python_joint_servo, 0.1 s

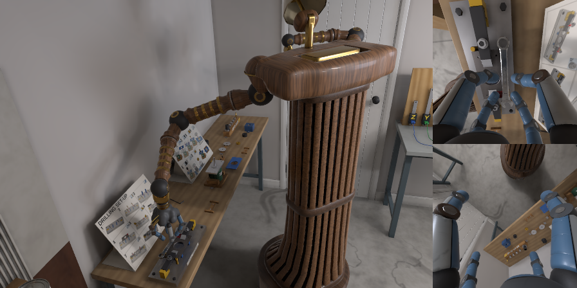R joints 62 104 -78 131 109 -90 25, 497 -229 532, 0 0 -100, 71 71 -1, 195, tips 0 -110 179, 109 0 179, 0 109 179, -109 0 179. L joints 53 75 112 91 -73 -69 116, 2 831 107, 0 -1 -100, 8 100 -1, 46, tips 0 32 179, 32 0 179, 0 -33 179, -33 0 179. Torso joints 526. Base. Camera -1193 1048 1195, 82 -35 -46, -43 -90 -8
right.servo_j([1.090, 1.820, -1.353, 2.283, 1.900, -1.571, 0.435])
right.gripper.move(0.195)
right.move_thumb(0.000, -0.110, 0.179)
right.move_index(0.109, 0.000, 0.179)
right.move_middle(0.000, 0.109, 0.179)
right.move_ring(-0.109, 0.000, 0.179)
left.servo_j([0.921, 1.301, 1.954, 1.582, -1.280, -1.210, 2.023])
left.gripper.move(0.046)
left.move_thumb(0.000, 0.032, 0.179)
left.move_index(0.032, 0.000, 0.179)
left.move_middle(0.000, -0.033, 0.179)
left.move_ring(-0.033, 0.000, 0.179)
torso.move(0.526)
base.move(0.000, 0.000, 0.000)

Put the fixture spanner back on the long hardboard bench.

left.servo_j([0.923, 1.301, 1.956, 1.576, -1.283, -1.207, 2.074])
left.move_middle(0.000, -0.032, 0.179)
left.move_ring(-0.032, 0.000, 0.179)
